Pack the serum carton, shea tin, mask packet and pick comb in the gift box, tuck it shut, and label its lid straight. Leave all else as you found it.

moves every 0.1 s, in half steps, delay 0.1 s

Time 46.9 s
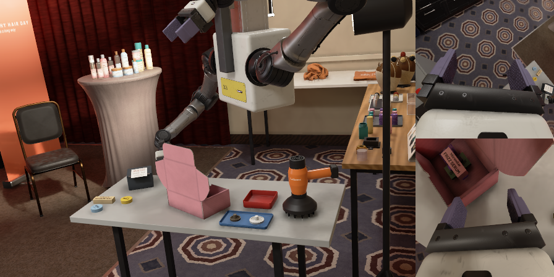C517 R434686726514567427402500481077e483622810 L472528557425557468461500592094e588511565

R387514507510542502500
R386514493509538500500
R388512485509536500500
R388510479509534500500
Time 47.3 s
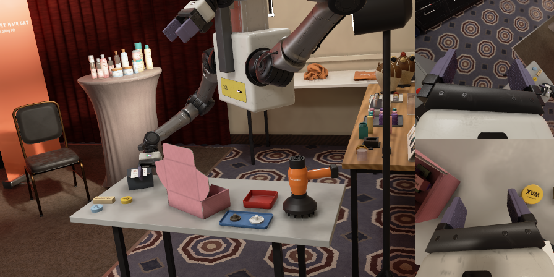C517 R410689727493571430401501510077e477626805 L472528557425557468460500592094e588510565

R391510478507532499500
R392510476507530499500
R392510476507528499500
R392510476505526498500
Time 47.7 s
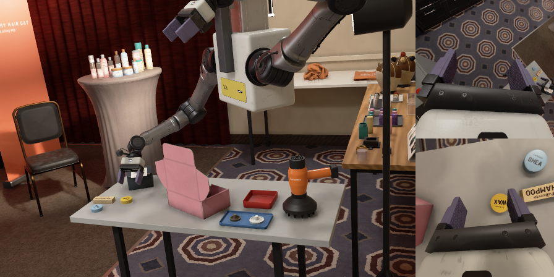C517 R387691723478575437405500533077e466633793 L472528557425557468460500592094e588510565

R392510476505526498500
R400510478505524498500
R409512482504520500500
R423518484504512500500
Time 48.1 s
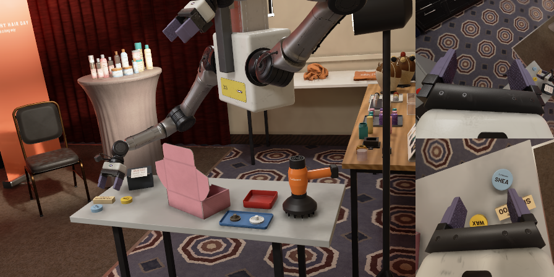C517 R365693718469577444413501549077e453637778 L472528557425557468460500592094e588510565

R441524486502506501500
R459534483
R475542482
R486542483
